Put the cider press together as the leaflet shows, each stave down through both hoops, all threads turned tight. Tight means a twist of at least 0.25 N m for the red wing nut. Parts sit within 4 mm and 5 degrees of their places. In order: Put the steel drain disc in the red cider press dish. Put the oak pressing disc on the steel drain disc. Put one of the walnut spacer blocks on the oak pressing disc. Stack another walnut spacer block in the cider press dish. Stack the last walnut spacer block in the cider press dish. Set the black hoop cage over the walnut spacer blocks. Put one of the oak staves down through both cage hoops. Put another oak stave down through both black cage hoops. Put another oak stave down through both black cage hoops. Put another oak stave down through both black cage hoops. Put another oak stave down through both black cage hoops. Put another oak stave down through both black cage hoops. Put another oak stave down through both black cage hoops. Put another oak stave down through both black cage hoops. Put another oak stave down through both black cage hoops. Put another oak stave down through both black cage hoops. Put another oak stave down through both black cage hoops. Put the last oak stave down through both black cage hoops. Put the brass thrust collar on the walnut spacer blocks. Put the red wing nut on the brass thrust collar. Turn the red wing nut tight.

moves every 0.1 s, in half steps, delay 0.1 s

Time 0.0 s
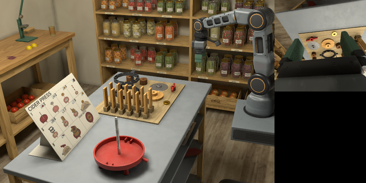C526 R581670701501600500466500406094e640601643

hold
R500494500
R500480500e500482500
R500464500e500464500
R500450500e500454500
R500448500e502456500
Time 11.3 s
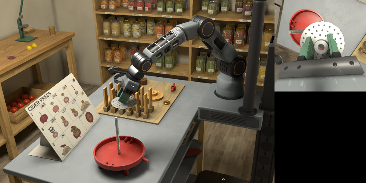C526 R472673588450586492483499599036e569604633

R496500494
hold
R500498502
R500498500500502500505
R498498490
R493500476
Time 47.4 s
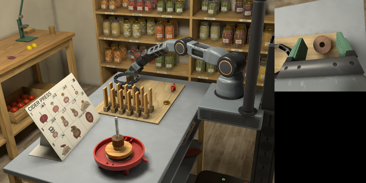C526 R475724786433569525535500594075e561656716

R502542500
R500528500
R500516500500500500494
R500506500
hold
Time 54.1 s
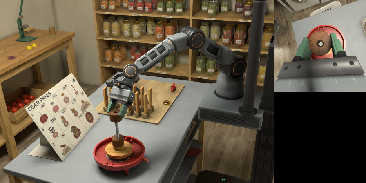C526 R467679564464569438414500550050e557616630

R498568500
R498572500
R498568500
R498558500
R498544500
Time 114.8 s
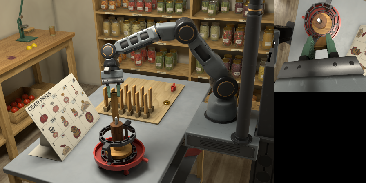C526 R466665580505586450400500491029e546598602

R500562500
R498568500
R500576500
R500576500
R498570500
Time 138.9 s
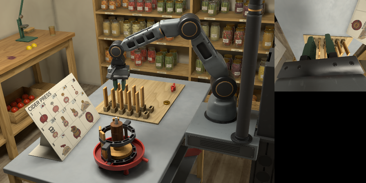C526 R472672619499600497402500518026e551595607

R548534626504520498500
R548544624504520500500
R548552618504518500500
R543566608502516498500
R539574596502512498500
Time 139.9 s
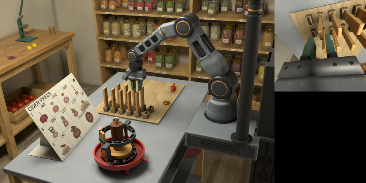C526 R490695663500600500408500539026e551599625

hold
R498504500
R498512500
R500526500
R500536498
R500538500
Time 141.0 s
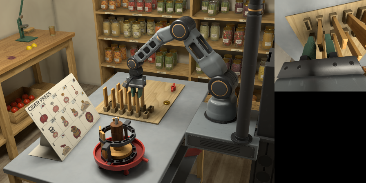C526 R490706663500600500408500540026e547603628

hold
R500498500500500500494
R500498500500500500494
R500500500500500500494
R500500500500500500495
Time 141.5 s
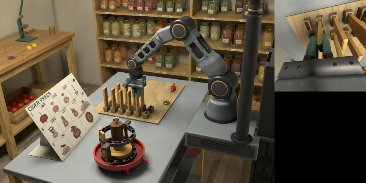C526 R490706663500600500408500540014e547603628

R500500500500500500496
hold
R500498500
R500492500500500500497
R500480500
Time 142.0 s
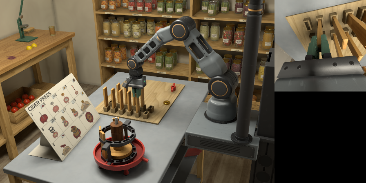C526 R490706663500600500408500540010e547603628

R498460498
R498442492
R491424474
R482416453
R473416431502500498500
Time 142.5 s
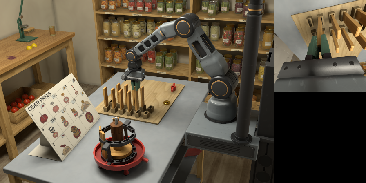C526 R488692660500600500408500540009e551599624

R464420414
R457428400502500498500
R455436394502500500500
R453446392502500500500
R451452388
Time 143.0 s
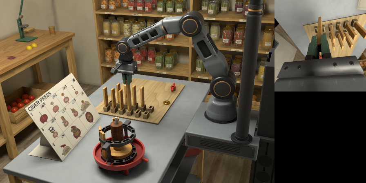C526 R478673636501600503408500540009e554594613

R448460384
R448464384
R450468382498502500500
R450472380
R450476378496500502500
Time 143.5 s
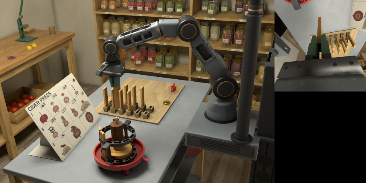C526 R464663606501600503409500541009e549597603

R450480380496500502500
R454482384
R459488394496500500500
R470494419
R482498449
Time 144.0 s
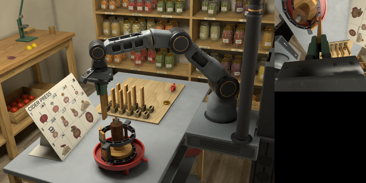C526 R452658576501600501409500541009e537606592

R491500474
hold
hold
hold
R500498502
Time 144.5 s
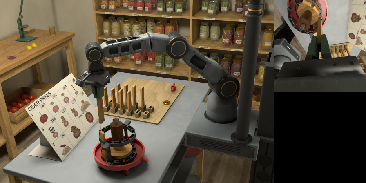C526 R451658571500600500409500541009e534610589

hold
hold
R500498502
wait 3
R500504500
R500510500
R502524502
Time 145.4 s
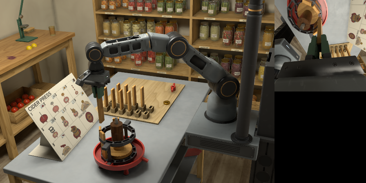C526 R451659572500600500409500541009e534610589

R502538502
R502550502
R500558500
R500562500
R500562500
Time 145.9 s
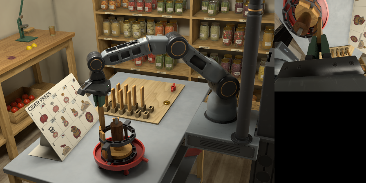C526 R451670572501600500409500541009e534610589

R500568500
R500572500
R498574500
R498568500
R500560500
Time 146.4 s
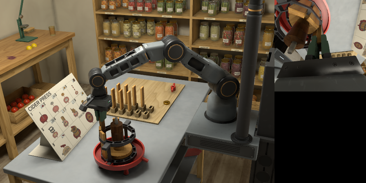C526 R451689572501600500409500541009e531613589

R500546500
R500532500
R500518502
hold
R500510500
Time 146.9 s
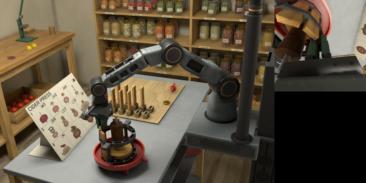C526 R451697572500600500409500541009e528616588

hold
hold
R498500500
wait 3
R500500500500500500509
hold
hold
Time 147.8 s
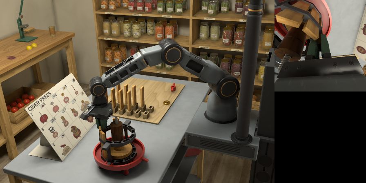C526 R451697572501600500409500541009e528617588

hold
hold
hold
hold
R500496502
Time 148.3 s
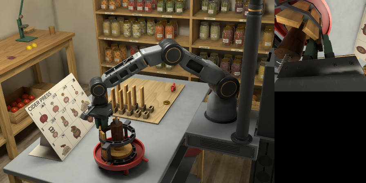C526 R451697572501600500409500541018e528617588

R500490502
R502468506
R507442514
R518424535
R527424561498500500508
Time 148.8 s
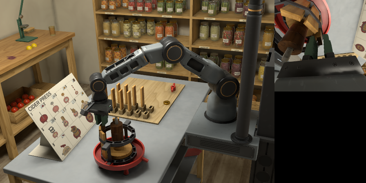C526 R451690573500600500409500541018e530614589

R536434586
R543450602500500500500
R547466612
R548480616500500500500
R550494620
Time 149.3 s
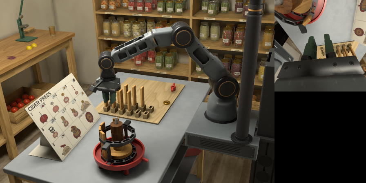C526 R461675595500600499409500541026e542601599

R550502620
R550510618
R548516618
R548524620502500500500
R548528620
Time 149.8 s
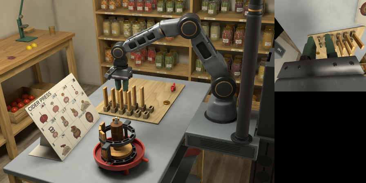C526 R474676626500600498409500541026e552595610

R548532618502498500500
R548536616
R548540614
R548544614
R543546608504500500500
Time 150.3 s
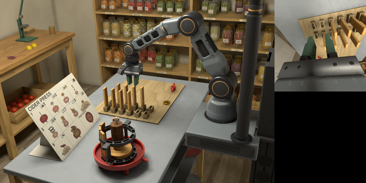C526 R487684656499600499408500540026e554596620

R539546600
R532540577
R521530553
R509518528
R502506510
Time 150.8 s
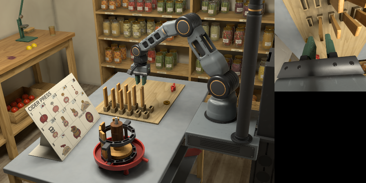C526 R496695678499600500408499540026e553601632

hold
hold
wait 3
R500502498
hold
hold
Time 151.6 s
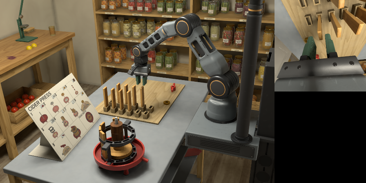C526 R497696679499600501408499540026e553601632

hold
R500504500
R500512500500500498500
R502524500
R500534500498500498500
R500538500
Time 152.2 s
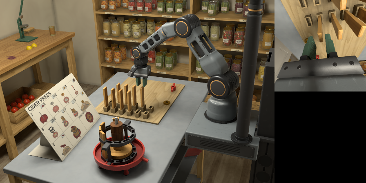C526 R497698679500600500408500540026e552602633

R500536500
R500524500
R500516500500500500494
hold
hold
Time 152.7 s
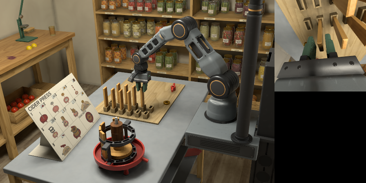C526 R497706679501600499408501540026e549605635

hold
R502500500500500500494
hold
R500500500500500500495
hold
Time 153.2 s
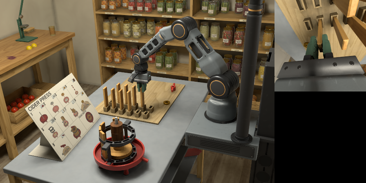C526 R497706679501600499408501540014e549605635

R500500500500500500497
hold
R500498500
R500490500
R500480500
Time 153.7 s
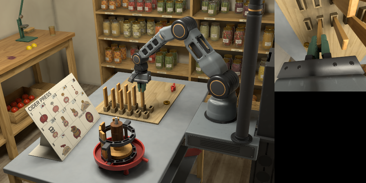C526 R497706679501600499408501540009e549605635

R500462498
R498444494
R491426480500502500500
R484414463500506500500
R475412439502510500500
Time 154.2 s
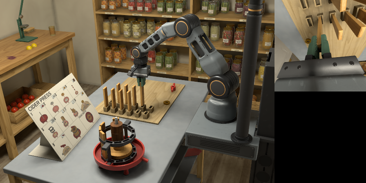C526 R496695678501600500408501540009e553601631

R468414419502514500500
R463422406500516500500
R461428400500518498500
R459438396500518498500
R457444392500520500500
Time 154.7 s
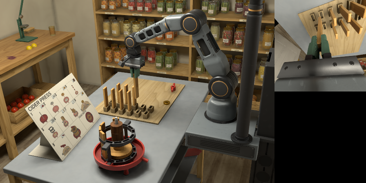C526 R488673657501600501414500551009e558594619

R455452388500520500500
R455458388500522500500
R454466384498522500500
R454472384498520500500
R452478382498520500500
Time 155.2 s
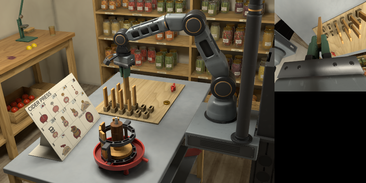C526 R476661628502600501425500566009e556593609

R452482380498520500500
R454488378498518502500
R454492378498516502500
R456500384498512502500
R461504394498510502500
